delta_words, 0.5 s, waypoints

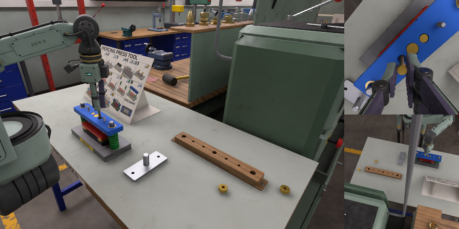R -247 321 664, -1 100 0, -2 0 100, 12. Base. Camera 485, 1 47 88, 100 -2 0

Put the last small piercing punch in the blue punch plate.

R left 1 down 30 tipleft 1 close 11
